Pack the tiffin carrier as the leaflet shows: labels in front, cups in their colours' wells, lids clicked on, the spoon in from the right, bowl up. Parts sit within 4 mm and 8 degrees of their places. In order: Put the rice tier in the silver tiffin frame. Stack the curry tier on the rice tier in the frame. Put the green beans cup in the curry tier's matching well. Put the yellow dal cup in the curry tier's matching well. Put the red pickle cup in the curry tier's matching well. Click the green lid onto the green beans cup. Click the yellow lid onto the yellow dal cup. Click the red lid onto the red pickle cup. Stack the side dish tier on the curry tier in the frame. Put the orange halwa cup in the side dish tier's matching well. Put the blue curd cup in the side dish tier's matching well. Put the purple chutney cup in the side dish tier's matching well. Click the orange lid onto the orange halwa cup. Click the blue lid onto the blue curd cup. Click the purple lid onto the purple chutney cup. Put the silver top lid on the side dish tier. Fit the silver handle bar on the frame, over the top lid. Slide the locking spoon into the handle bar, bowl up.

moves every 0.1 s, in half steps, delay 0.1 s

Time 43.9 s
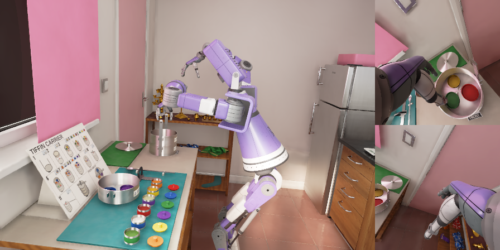C514 R511535752500600500405500531096t515488623i521606624m504606625r487607622e602518741 L472597678506600497600494498042t515493625i515415625m506457574r490459566e486552604

L472472405496484501500t499500500i500498500e500460422
L470490398496484501500t500499500e503468418
L468498398496482499500t500501500e503484414
L470508398496482499500e508502418
L472514399496484499500e509508420
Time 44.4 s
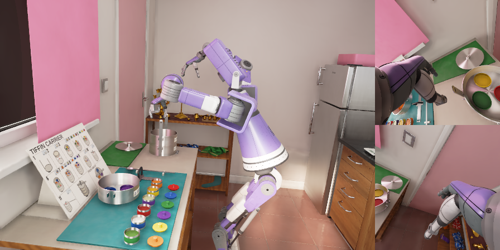C514 R511535752500600500405500531096t515488623i521606624m504606625r487607622e602518741 L464590652506600495599495514041t515492625i515415626m506457574r490459566e487543582

L470514398497482501500e513510422
L472516399497482501500
L472518399496482499500
L472520399496484499500
L472518399496484501500
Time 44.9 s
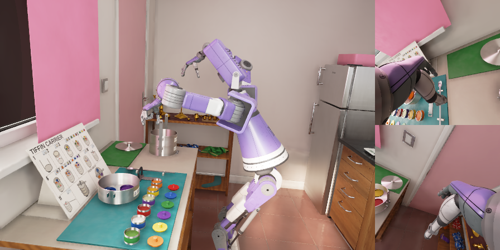C514 R511535752500600500405500531096t515488623i521606624m504606625r487607622e602518741 L456595624507600494595495530042t515492625i515415626m506457574r490459566e491547560

L474518400497482501500e529512436
L474518400498482499500e534512440
L474516400498482499500e532514444
L474516398496482501500
L476516398496484501500
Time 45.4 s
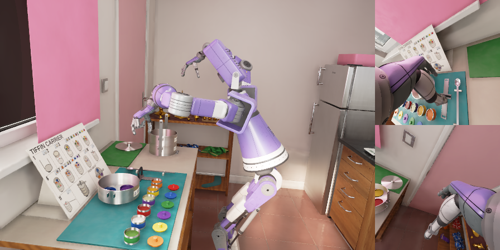C514 R511535752500600500405500531096t515488623i521606624m504606625r487607622e602518741 L449600596509599493589495546042t515492625i515415626m506457574r490459566e499551542

L476516398498482499500
L476516398498482499500
L478516399496484499500
L479516395496484501500
L481516396497484501500
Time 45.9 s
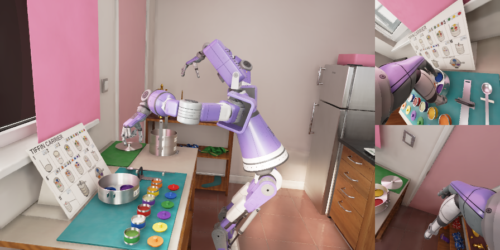C514 R511535752500600500405500531096t515488623i521606624m504606625r487607622e602518741 L442604567511599492580496560042t515492625i515415626m506457574r490459566e509557530

L484516395498482499500
L485516397498484499500
L489516399497484501500
L491516397496486501500
L492516396496486499500
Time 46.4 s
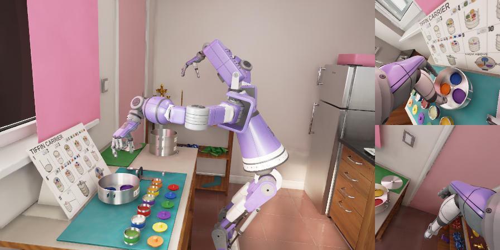C514 R511535752500600500405500531096t515488623i521606624m504606625r487607622e602518741 L438608539513599492570497572042t515492625i515415626m506457574r490459566e516561523

L497520393498486499500e515500486
L500520396497488501500
L505520396496490501500
L510522398496490499500
L516522400496492499500
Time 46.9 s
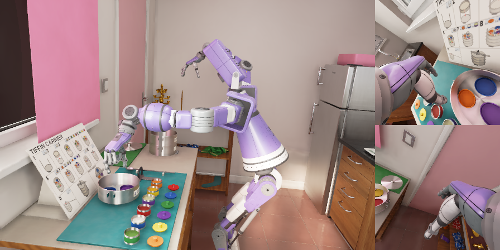C514 R511535752500600500405500531096t515488623i521606624m504606625r487607622e602518741 L438614510515599491561498579042t515492625i515415626m506457574r490459566e521562520

L525524399496494499500
L531526401
L535528406498498499500
L541530406496500499500
L546532412496502499500
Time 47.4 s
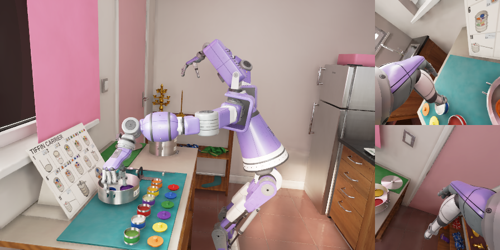C514 R511535752500600500405500531096t515488623i521606624m504606625r487607622e602518741 L445621482517598491556498583042t515492625i515415626m506457574r490459566e526564517

L552534417496502499500
L556536420496504499500
L558542425496504499500
L548546443496502499500
L528546469
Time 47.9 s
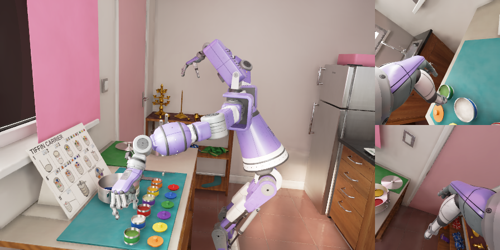C514 R511535752500600500405500531096t515488623i521606624m504606625r487607622e602518741 L460630459519597487559500581042t515492625i515415626m506457574r490459566e533566514

L508536490
L500518500
hold
hold
hold
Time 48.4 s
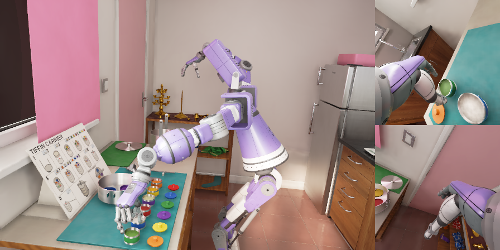C514 R511535752500600500405500531096t515488623i521606624m504606625r487607622e602518741 L463638456519597486559500581042t515492625i515415626m506457574r490459566e532567514

hold
hold
hold
L503516499
L504532499
L503534499
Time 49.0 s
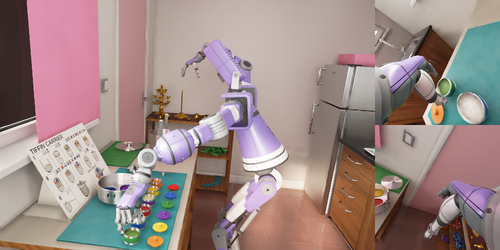C514 R511535752500600500405500531096t515488623i521606624m504606625r487607622e602518741 L464640455519597486559500581042t515492625i515415626m506457574r490459566e532567515

L500530500
L500518500498500499500
hold
hold
Lt500499500i500502500
Lt500493500i500508500
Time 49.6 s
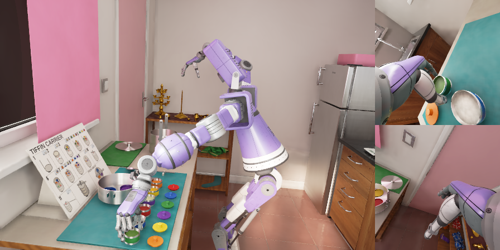C514 R511535752500600500405500531096t515488623i521606624m504606625r487607622e602518741 L464645455519597485559501581042t515492625i515415626m506457574r490459566e529568516

Lt500489500i500511500
Lt500490500i500505500
Lt500502500
Lt501495499i501509499m500500499r500500499
Lt501487498i502518497m500500497r500500497
Lt501479496i502522495
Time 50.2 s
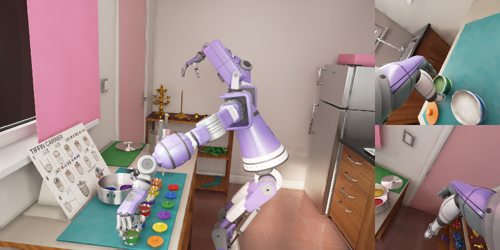C514 R511535752500600500405500531096t515488623i521606624m504606625r487607622e602518741 L464645455519597485559501581032t515487625i515422626m506457574r490459566e529568516

Lt501479496m500500497r500500497
Lt501476495i502522495m500500497r500500497
Lt501477496m500500497
Lm500500497r500499497
hold
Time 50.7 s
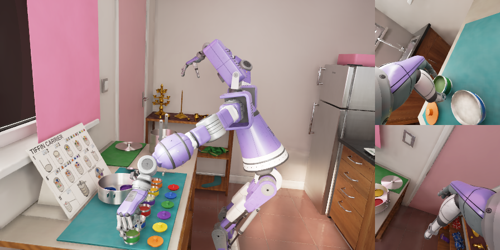C514 R511535752500600500405500531096t515488623i521606624m504606625r487607622e602518741 L464645455519597485559501581030t515485624i514425625m506457569r490459560e529568516

Lm500500497r500499497
L500496500
L500480500m500500497r500499498
L499462504500498500500
L487448519500494500500
L470442536500490500500m500499499r500499499
